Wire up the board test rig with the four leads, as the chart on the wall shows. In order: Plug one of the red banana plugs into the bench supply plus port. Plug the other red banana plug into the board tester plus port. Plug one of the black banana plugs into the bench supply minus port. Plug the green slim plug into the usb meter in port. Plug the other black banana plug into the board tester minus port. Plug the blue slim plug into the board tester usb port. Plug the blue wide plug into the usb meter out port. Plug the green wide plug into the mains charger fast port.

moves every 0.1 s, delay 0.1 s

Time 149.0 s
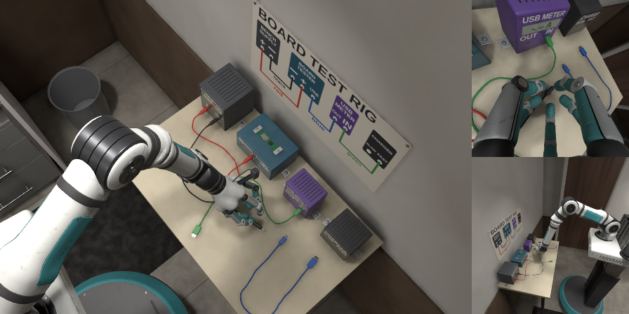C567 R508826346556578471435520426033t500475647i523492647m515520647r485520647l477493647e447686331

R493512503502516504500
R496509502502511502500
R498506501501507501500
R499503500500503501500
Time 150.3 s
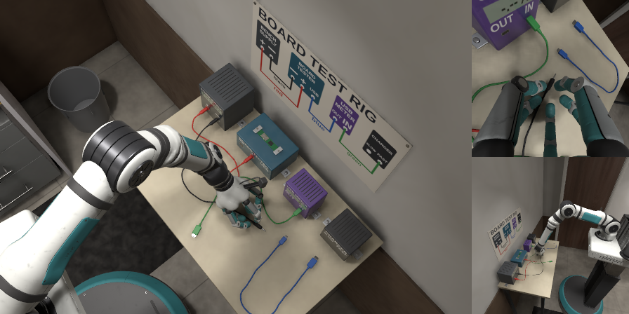C567 R511832343547581464422518440033t500475647i523492647m515520647r485520647l477493647e451691331

R512511490
R507510495
R503508499
R501506500t500502500i498501500m499498500r501498500l503501500
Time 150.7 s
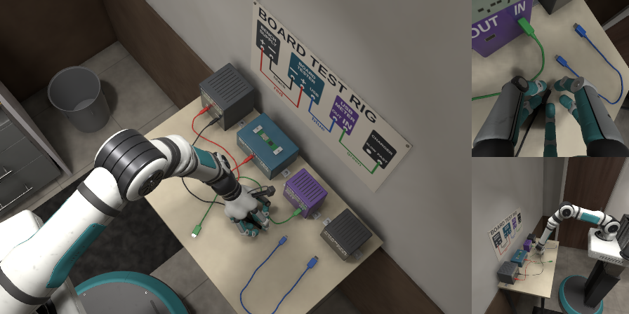C567 R514837340547581465423518438033t500475647i523492647m515520647r485520647l477493647e454695329

R500504501t500505500i495502500m496496500r503495500l506502500
R500503501t500508500i492503500m495493500r505493500
R500503501t500505500i495502500m496496500r503496500l506502500
R500503501t500505500i494502499m496495499r499500499l500501499
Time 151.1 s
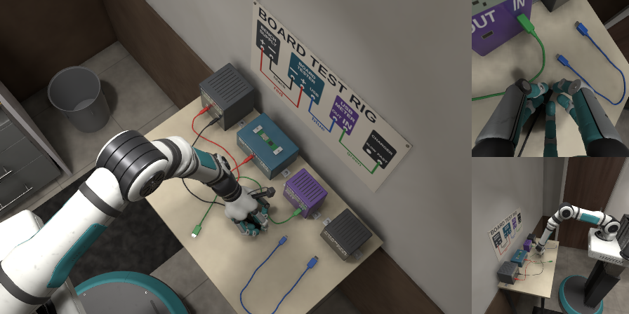C567 R514838340547581465423518438020t500482647i517495647m511515647r490516647l483493647e454696329

R500503501t500501499i497501498m499498498r501497498l503502498
Rt500504498i494502497m497495497r503493497l507504496
Rt500504497i493502496m496494496r504491496l509505496
hold
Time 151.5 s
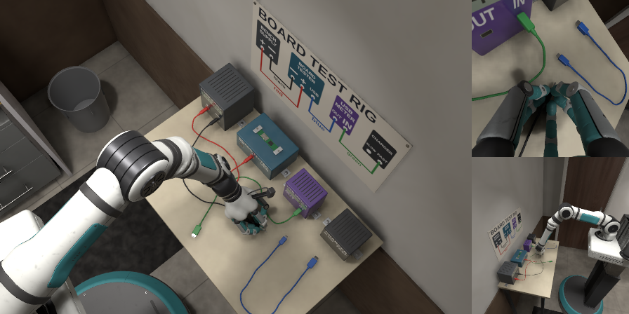C567 R514838340547581465423518438012t500486645i511496644m507510644r493515645l487493646e454696329

Rr502492497
Rt500499501i502500501m501501501r499496499l501504499
hold
hold
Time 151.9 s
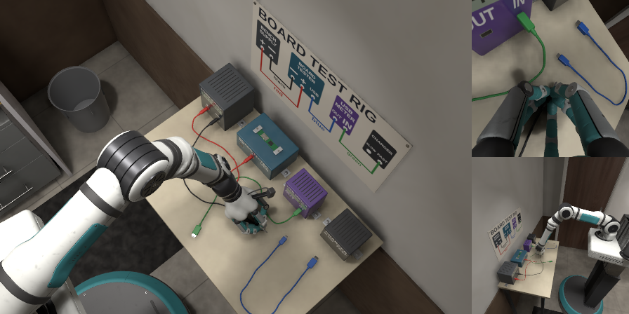C567 R514838340547581465423518438012t500486645i511496644m507510644r493515646l487492646e454696329

R500499501t500501499i498501499m499499499r500494498l503504498
R500496501t500503498i496501497m498497497r502492496l506505496
R500493501i496501498m498497498
R499489502500499500500
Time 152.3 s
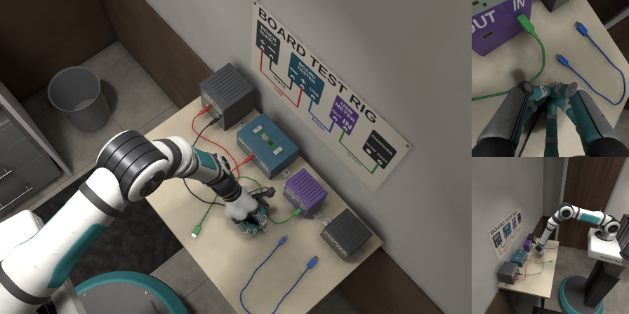C567 R514836339547581465423518438010t500487644i510496643m506509643r494514645l487492645e454695329

R494483506500495500500t500499501i502500501m501501501r499496499l501504499
R488477511499490500500
R481469517500485500500
R476466522500483500500t500501499i498501499m499499499r500494498l503505498
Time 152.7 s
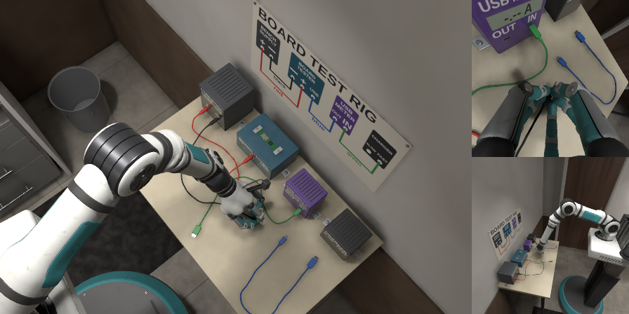C567 R510826344552581472433518428013t500486645i512496644m507510644r493515646l487492646e449684329

R472472529500488500500t500503499i496502498m498497498r502492497l506505497
R470480536500494500500t500502499
R470486540
R470489541t500499501i501500501m500501501r499496499l501504499
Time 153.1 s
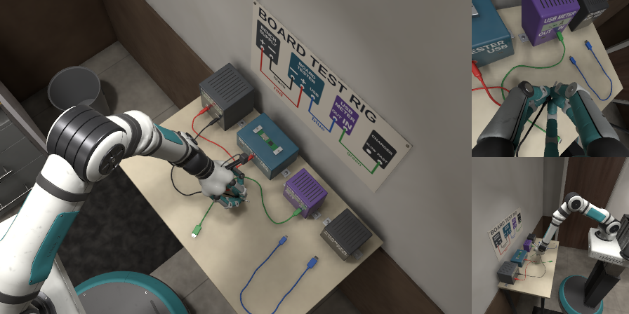C567 R498817356555581479442519420010t500487645i511496644m507509644r494514646l487492646e440676331

R469491541499500500500
R470491541499498500500t500499500i501500500
R478493537500491500500t500501499i499501499m499499499r500494498l503505498
R488496532500482500500t500502498i496501497m498497497r502492496l506505496
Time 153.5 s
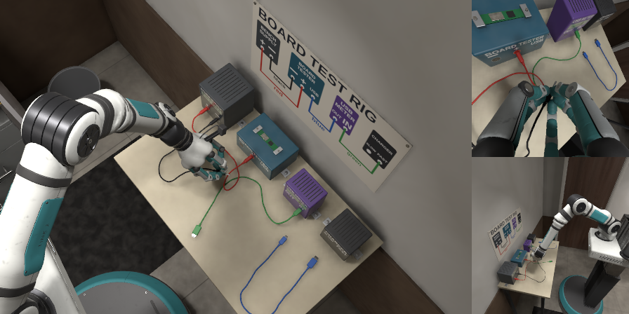C567 R485812375556580482447518417012t500486645i512496644m507510645r493515646l487492646e428676338

R499499524500476500500m498497498
R508501516500472499500t500502499i497501498
R512503511500471499500t500499501i502500501m501501501r499496499l501504499
R512503510500472499500
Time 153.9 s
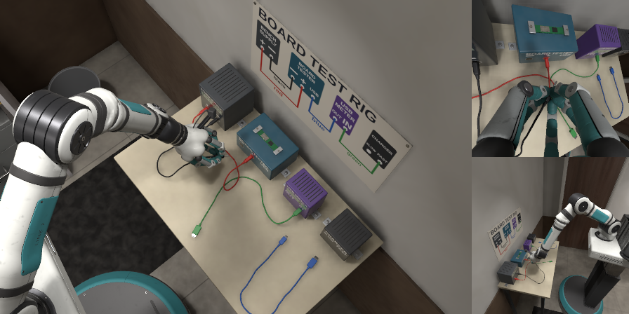C567 R487811384560580505484518403011t500486645i511496644m507509644r494514646l487492645e428673336

R511503511500473500500
R510503511501474500500t500501499i498501499m499499499r500494497l503505497
R512503512501476500500t500503498i496502498m497497498r501492496l506505496
R514504514500478499500
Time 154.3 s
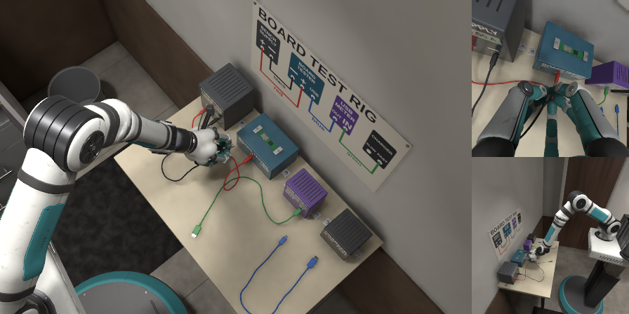C567 R490812388555579525517519403012t500486645i512496644m507510644r494514646l487492645e433672333

R517504515500480499500t500499500i501500500m500501500r499496498l501504499
R519505516501486500500t500499501m501501501r499496499
R520506517500493500500t500499501r499496499
R517506517500497500500t500501500i498501500m499499500r500494498l504505498
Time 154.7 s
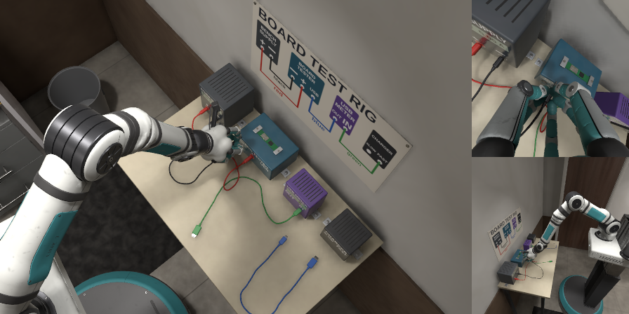C567 R499814395548579538541519411013t500486645i512496644m507510644r493515646l486492645e441676331

R513505513t500503499i496502499m498497498r502492497l506505497
R507502507i496502499
R502501504t500502499i497501498m498497498
Rt500498500i501500500m501501500r499496498l501504499
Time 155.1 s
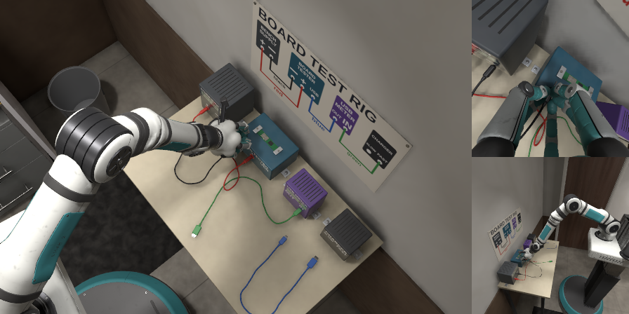C567 R502815398547579539542519411010t500487645i510496644m507509644r494514646l487492645e442679332

hold
Rt500499500i501500500
Rt500501500i499501499m499498500r500494498l503505498
Rt500503499i496501498m497497499r502492497l506505497
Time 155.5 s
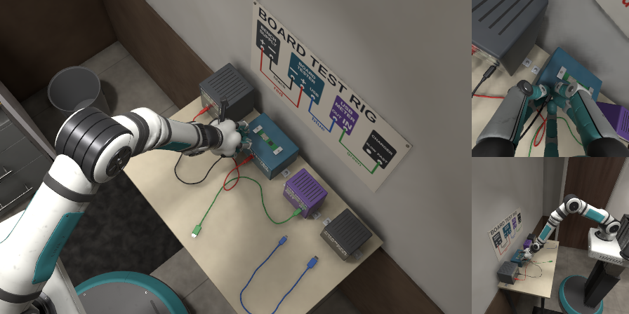C567 R502815398547579539542519411013t500486645i512496644m508510644r493515645l487492646e442679332

R500503500501500498500m497497498
R500507500503500496500t500501500i499501500m499499499r500494498l503505498
R499509500505500493500t500499501i502500501m501501501r499496499l501504499
R498509500508500490500t500499500m501501500
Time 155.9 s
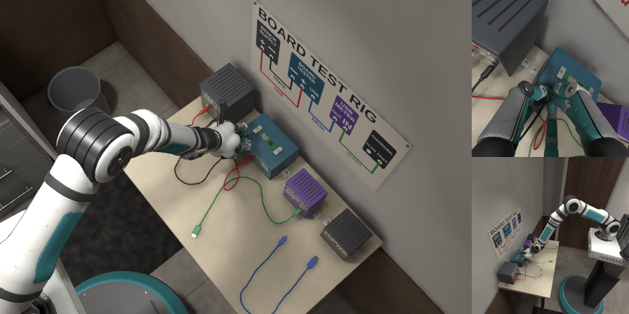C567 R503817398552574542543520412012t500486645i511496644m507510644r494514646l487492646e442681333

R498507500509500489500t500498501i504499502m503503502r497499501l498503501
R498506500510500489500m502503502r496498501l497504501
R498508500510500488500t500496501i507498502m503505502r494500501l494503501
R499509500509500488500i507498502r493500501l494504501
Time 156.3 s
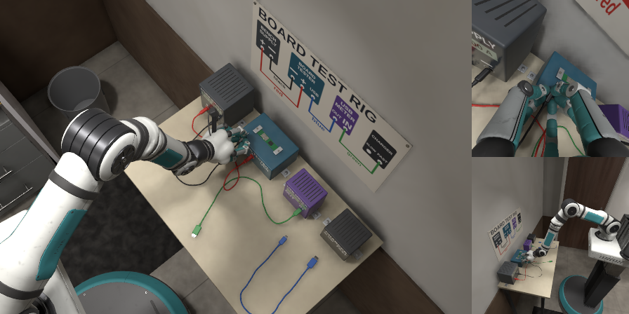C567 R502819398563557552547525415017t500484646i515495646m510513646r493515647l485493647e442688336

R499509500509500489500i506498501r493500500l494503500
R499508500508500491500i504499501r494499499l496503500
R499507500506500493500
Ri499500500r501500500l501500500
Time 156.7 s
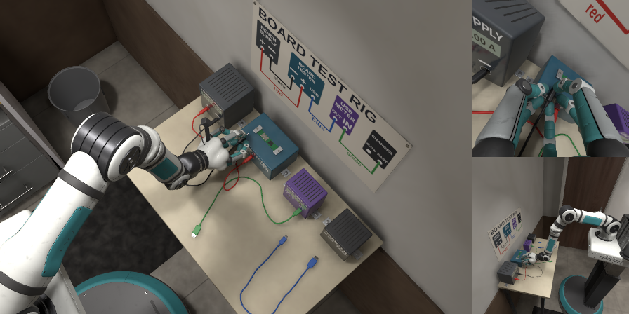C567 R501821398570542558551529419023t500482646i521493647m512515647r485515646l479496647e443697339

Ri497501500r503500501l503498500
Ri497501499r503500500
Rt500499501r502500500
Rm498501500
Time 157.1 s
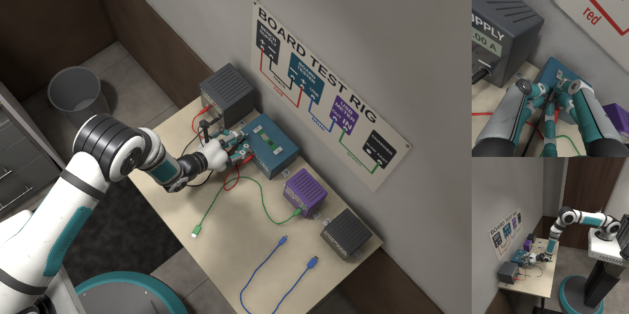C567 R501821398570541559551529419022t500481646i519494647m512515647r488515647l482494647e443698339

Rt500501501m497499500r502498500l503501500
Rt500505500m496496500r503496500l505502500
Rt500506500r504496500l506502500
Rt500503499m498498499r501499499l502501499
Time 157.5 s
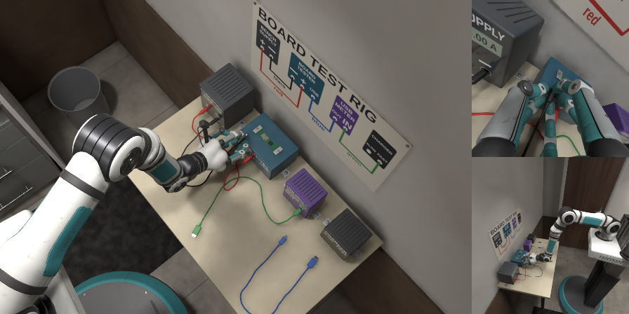C567 R501821398570540559551529419017t500483648i519494647m511513648r491513647l485495647e442698339

Rt500508495i490503495m493493494r505493494l509503494
Rt500513492i483506490m489487489r510486489l516505489
Rt500516490i480507487m487484486r512484487l519506487
R501503500m489487489r510486490l516506489
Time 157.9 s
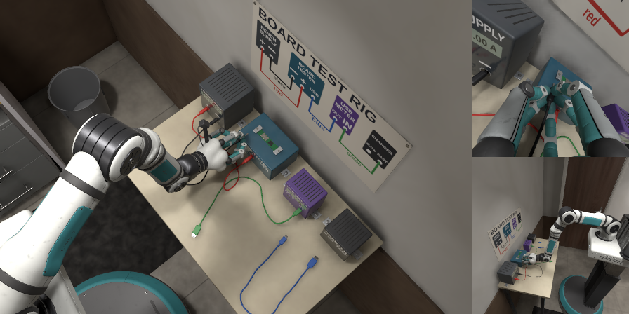C567 R501821398570540559551529419007t500487645i514495644m507508644r494509643l491497644e442698339

Rt500513492r509487490
Rr508487490
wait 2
R500502499
R498499498
R494498494
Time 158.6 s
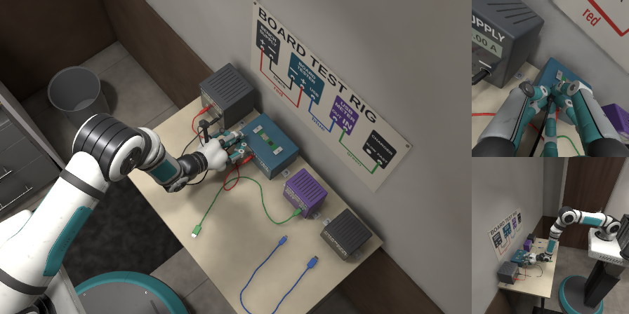C567 R501820397570541559551529419006t500487645i514496644m507508644r495508643l491497644e442697339

R485501487500500499500t500510494i485505491m492490492r506490493l511504492
R478508483t500508495i488504493m494492494r504492495l508503494
R481521488501500497500
R489529496503501496500
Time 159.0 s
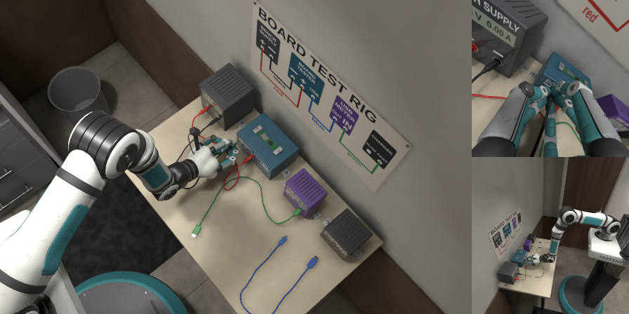C567 R494822392570540559552528419007t500487645i514495644m507508644r494509643l491497643e441697340

R497526502503501497500l509504495
R501518505502500498500
R503510505
R503505504
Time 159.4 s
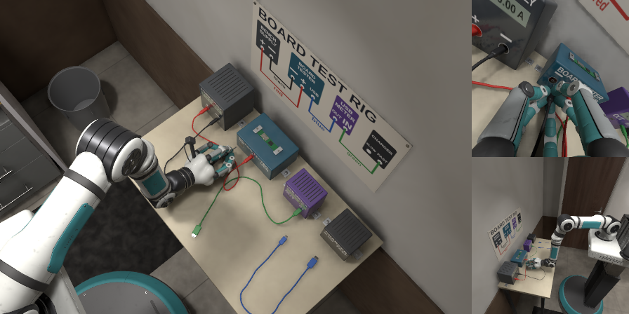C567 R493832392573534560552529420007t500487645i514495644m507508644r494509643l491497644e440710342

R503502503
hold
hold
R501502502
R503504503501500498500
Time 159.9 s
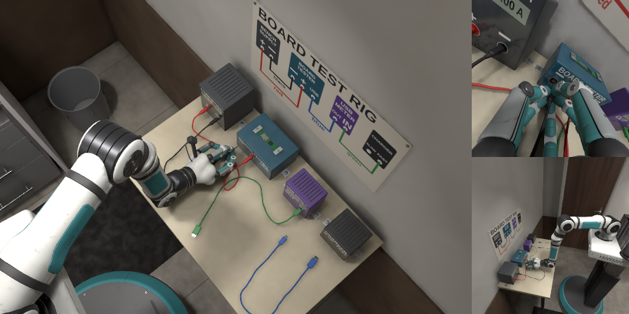C567 R494832393572534560552529420007t500487645i514495644m507508644r494509643l491497644e440711342

R504506504502501497500
R504505504i487503493m495492495
R504502504
R504501504
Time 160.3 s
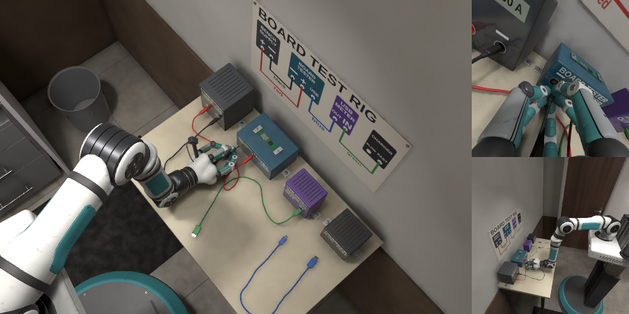C567 R495833394574531560552529420007t500487645i514495644m507508644r494509643l491497644e440714342

R504501504
R504501504
R504501505
R503501504i488504493m492491493r506491494l510504493
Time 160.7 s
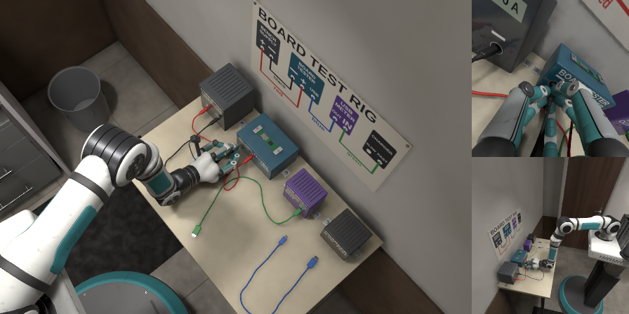C567 R497833395574531560552529420007t500487645i514495645m508508644r494509643l491497644e441714342

Rt500509495i487504493l511504493
Rt500511494i485505491m491489491r508489492l513505491
Rt500512492i483506489m490487489r509487490l515505490
Rt500516490i478507485m487483485r512483486l520507486
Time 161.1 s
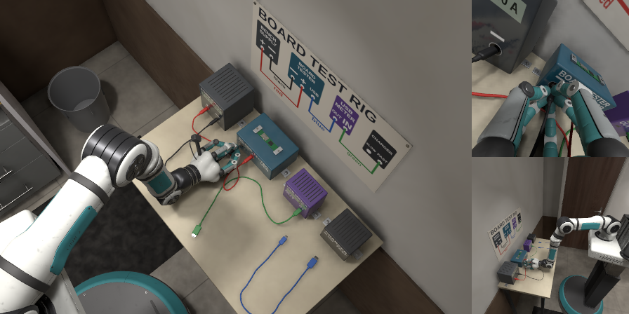C567 R497833395574531560552529420007t500487645i514496645m507508644r494509643l491497643e441714342

R504501504t500522485i471509477m482477477r516477478l527509478
R506501506t500522484i470509476m482476476r517476477l527509476
R508502507i470510475l527509476
R508502507t500522484r517476477
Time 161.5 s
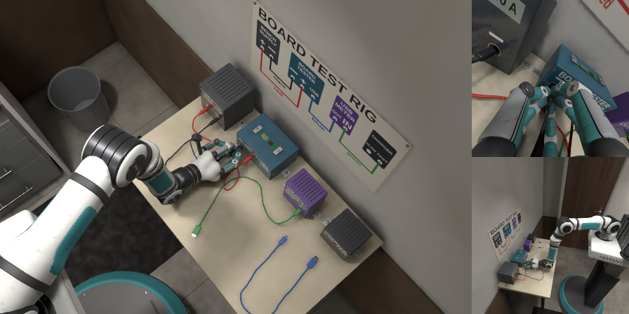C567 R498833396574531560552529420005t500488645i514496644m507508643r495508643l492497643e441715342

R510502509m482476476
R512503510
R513503511
R513503512
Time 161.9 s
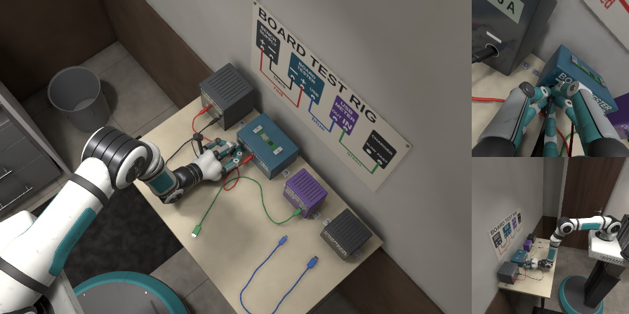C567 R499834397574531560553529420005t500488644i514496644m506508643r495508643l492498643e442716341

hold
hold
R508501508
R505501506
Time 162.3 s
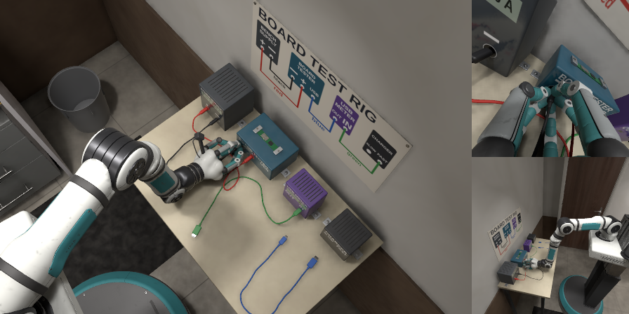C567 R499834397574530560553529420005t500489644i514496644m507508643r495508643l492498643e442716341

R502500503
R500500501
R500500501
hold
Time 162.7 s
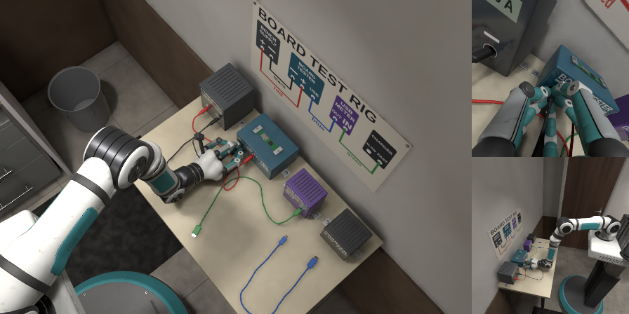C567 R499834397574531560553529420005t500488644i514496644m507508643r495508643l492498643e442715342

hold
R502501502t500519486i472509479m483479479r515478479l524507480
Rt500508494i485505491m492490491r506490491l511503492
R501500501499500502500t500494501i501499500m502505501r496504501l493497501
R498498500497500503500t500489502i508497502m507510503r492510503l487496503
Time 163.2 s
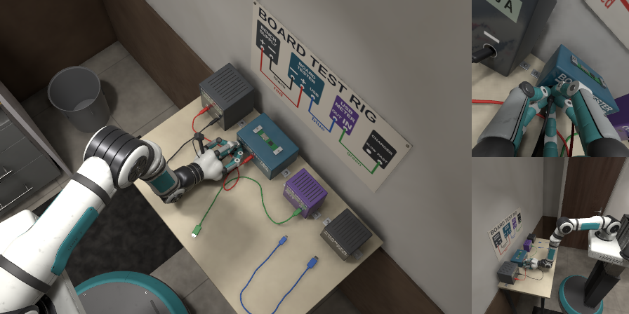C567 R499834397574531560553529420007t500487644i514496644m507508644r494509643l491497643e442715342

R494496496495500505500t500489503i509497503m508511504r492511504l487495504
R490494494494500507500t500493502m505508503r495507503l490496503
R488489491494500508500t500498500i503499501m502503501r498502501l497499501
R487485490493500509500t500501500
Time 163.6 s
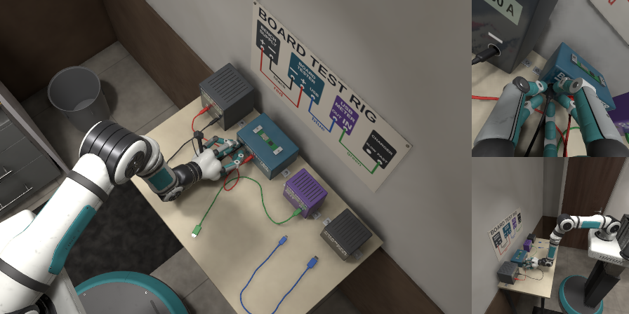C567 R496831395571541558550528418031t500476647i522493647m514519647r486519647l477492647e441704341

R486484489493500508500
R486485489494499506500
R490490492496499504500
R495495497
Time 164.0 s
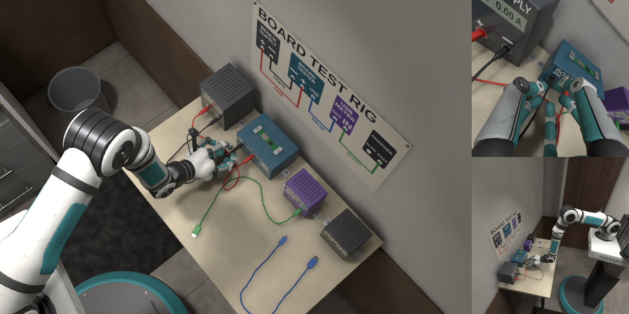C567 R490825390566552554548526416030t500477647i522492647m514519647r486518647l478493647e439693340

hold
R500501501500500501500
hold
hold
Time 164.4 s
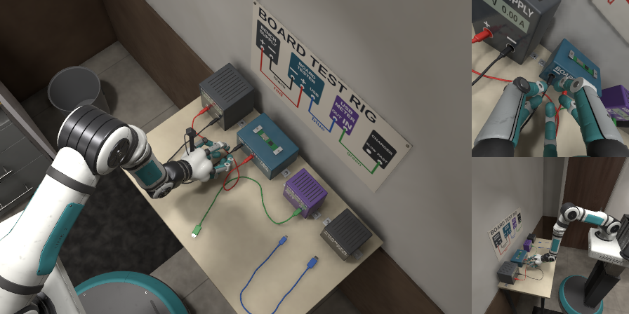C567 R489824388564554554548526416030t500477647i522492647m514519647r486518647l478493647e439690339

R500501502
hold
hold
R501502502
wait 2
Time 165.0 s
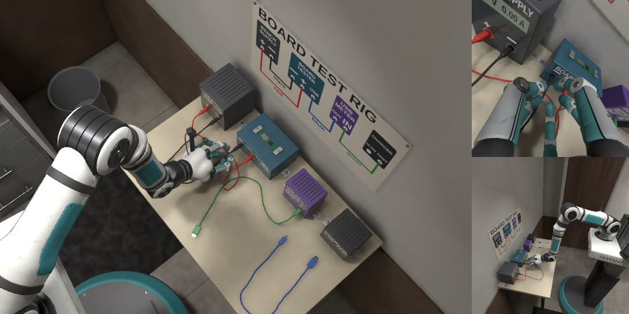C567 R489824389564554554548526416030t500477647i522492647m514519647r486518647l478493647e439690339

hold
R505500491499500501500t500497500i503500500m502502500r499503500l497499500
R511500480498500502500t500496500i503499500m502503500r498503500
R517500469496499504500
R520501461495498505500r499501500
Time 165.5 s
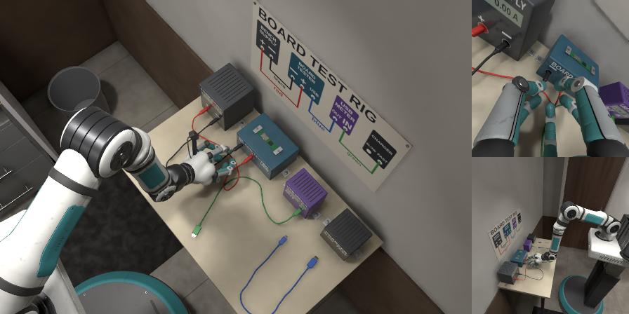C567 R492823383563557553548525416035t500474647i524492646m515521647r485521647l476492647e444687334

R522501457496498505500
R522501457496498505500
R522500458495498505500
R522500458495498505500
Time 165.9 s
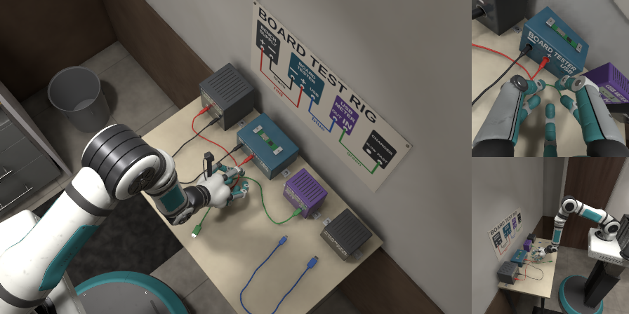C567 R500824366558564551548524416037t500474647i525492647m516522647r485521647l475492647e454683325

R522501458495498505500
R522501458495498505500
R522502458495498505500
R523504459495498505500
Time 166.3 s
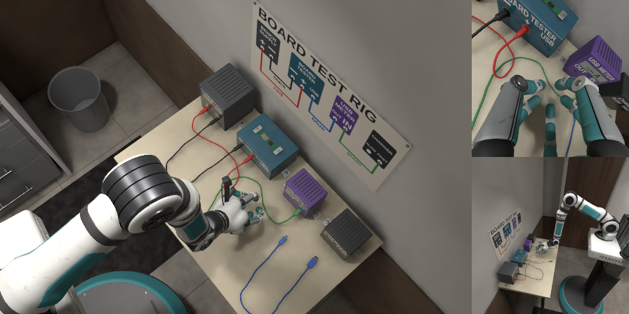C567 R509824347551571548549522416037t500474647i525492647m516522647r485521647l475492647e464679309

R525509461495499505500
R525512463495499505500
R520512471496499504500
R515510480497499502500
